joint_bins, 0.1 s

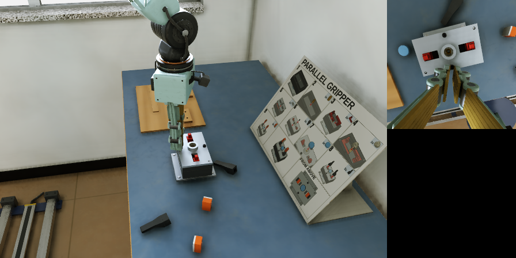R joints -18 37 106 -1 37 41, 735 228 99, 0 -1 -100, -37 -93 1, 7. Torso joints 22. Camera 628 -513 710, 16 78 -60, 98 -20 1

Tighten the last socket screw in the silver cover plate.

128 128 128 127 127 159 0 128
